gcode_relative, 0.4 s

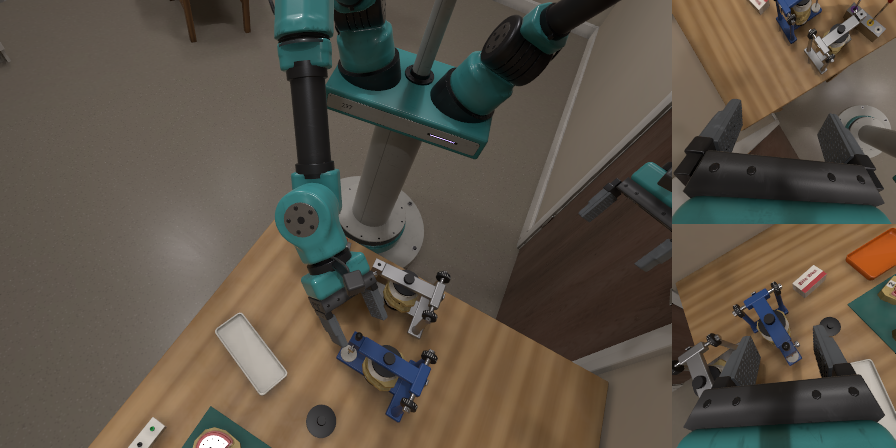R 816 50 163, 48 67 -56, 82 -58 0, 66. L 597 366 305, 51 -33 -80, -75 -63 -21, 94. Camera 1040 14 760, -54 -8 -84, -33 94 12

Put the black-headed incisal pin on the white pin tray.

T1 G91 G1 X5.8 Y11.0 Z-16.4 A0.0 B0.0 C0.0 S33.9
T2 G91 G1 X0.0 Y-0.1 Z0.0
